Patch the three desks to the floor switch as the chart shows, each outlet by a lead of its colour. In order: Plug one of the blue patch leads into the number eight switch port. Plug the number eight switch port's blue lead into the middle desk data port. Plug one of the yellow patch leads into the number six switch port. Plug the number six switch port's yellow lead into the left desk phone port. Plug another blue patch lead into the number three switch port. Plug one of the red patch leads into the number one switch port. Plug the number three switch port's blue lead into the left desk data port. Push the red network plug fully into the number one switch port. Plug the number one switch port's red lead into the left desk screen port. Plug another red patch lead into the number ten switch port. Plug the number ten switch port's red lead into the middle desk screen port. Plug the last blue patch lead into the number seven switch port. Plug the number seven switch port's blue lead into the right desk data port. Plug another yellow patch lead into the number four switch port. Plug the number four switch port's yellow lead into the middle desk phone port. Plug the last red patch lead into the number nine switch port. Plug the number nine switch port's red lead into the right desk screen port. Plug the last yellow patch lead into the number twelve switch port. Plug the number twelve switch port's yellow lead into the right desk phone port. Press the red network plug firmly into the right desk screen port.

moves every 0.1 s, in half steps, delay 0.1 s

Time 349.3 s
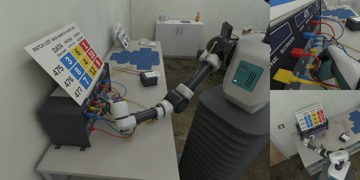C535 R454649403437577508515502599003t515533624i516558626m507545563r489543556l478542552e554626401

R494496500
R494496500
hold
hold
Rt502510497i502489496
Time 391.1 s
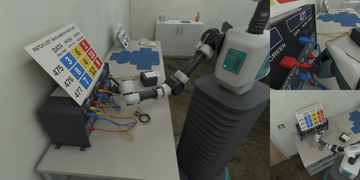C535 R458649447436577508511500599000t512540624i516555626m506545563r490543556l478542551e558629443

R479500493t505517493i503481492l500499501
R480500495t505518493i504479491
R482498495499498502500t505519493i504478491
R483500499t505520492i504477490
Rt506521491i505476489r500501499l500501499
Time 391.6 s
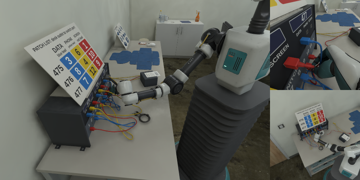C535 R457649447437577509514499599000t512541624i516556626m506544565r490542558l478541553e557627442

R483504499
Rt506523490i505474488m500501499
R484504496t506524489i505473487m500501498
R486502496
R495502497501494502500
R498502499501492502500i505472487r500501499l500500499
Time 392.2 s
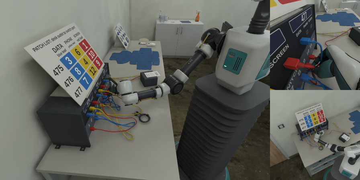C535 R456649447437577509514500599000t512541624i516556626m506545564r490543557l478541552e557627442

hold
hold
hold
R499498498t505522491i504476489r500499500
R501496498500500500500t504508496i502490495m500498503r500499502l501498502
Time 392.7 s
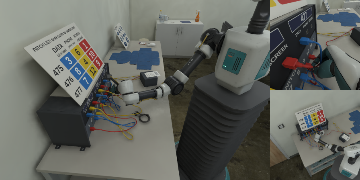C535 R457649447436576507511500599000t513541624i517555626m506545563r490543556l478541551e558629443

R502496499t502492500i499506499m500499508r500499505l501499504
R506494498t502487500i498512499m500499509r500498506l501499505
R515488496t502486501i498513500r500499504l500499504
R528480496t502488500i499509500m500499503l500500502
R546470495t502492500i500502500m500500502r500500502l500500502
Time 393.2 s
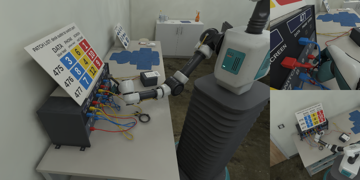C535 R458648446436577507511500599012t515528624i515567625m506543573r490541562l478539556e559630443

R560462493t501496500
R580458488t500502500r500500502l500500502
R589458485t499504500r500500502
R585464492502494493500
R568470504504486486500r500499501
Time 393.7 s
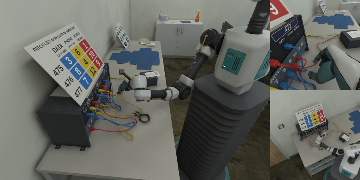C535 R476639444436577507510500599015t515526624i515567625m506543574r490541565l478540559e570636441

R541478513507478479500l501499501
R522484519507474475500
R510490520507472475500
R507492519507472475500
R505492519508472477500
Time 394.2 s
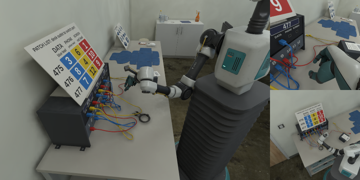C535 R485636448452587499489494599014t515526624i515567625m506543574r490540566l479539560e574639444

R505492517508474477500
R503494518508474477500
R502496516508474477500
R502496516507476479500
R501496512504482484500
